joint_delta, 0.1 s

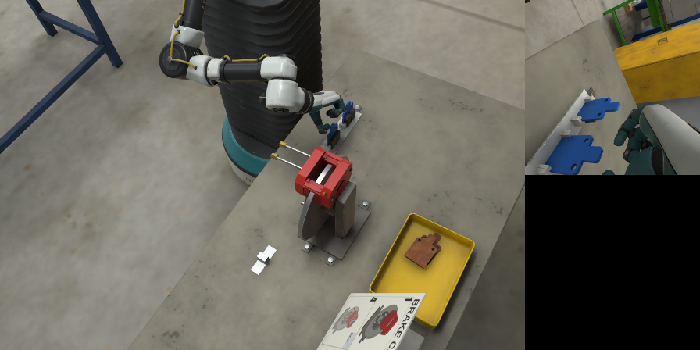R joints 2 50 111 82 -67 -86, 451 -324 866, 50 -1 -87, 2 100 0, 18, tips 17 24 106, 17 70 108, 6 44 74, -10 40 66, -21 39 60. Torso joints 346. Base. Camera 853 -1031 1950, -38 37 -85, 82 55 -13

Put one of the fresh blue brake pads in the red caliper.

R504485488494491485499t499500500m500500500r500500500l500500500 B500500500
